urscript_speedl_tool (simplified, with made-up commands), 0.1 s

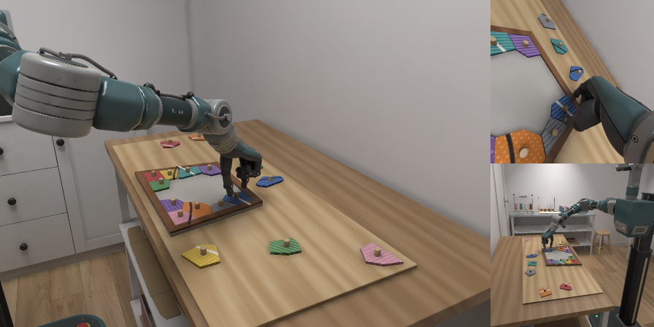R -22 408 855, 0 100 -2, 60 2 80, 21, tips 15 21 125, 15 72 126, 6 43 71, -10 41 63, -22 40 57. Base. Camera 460, 0 38 93, 100 1 0

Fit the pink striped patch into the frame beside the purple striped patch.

speedl(in_tool([-0.130, -0.006, -0.083, 0.05, 0.03, 0.39]), a=5)
rq_move(197)
set_thumb([0.000, 0.000, 0.000])
set_index([0.000, 0.000, 0.000])
set_middle([0.000, 0.000, 0.000])
set_ring([0.000, 0.000, 0.000])
set_little([0.000, 0.000, 0.000])
set_base([0.000, 0.000, 0.00])
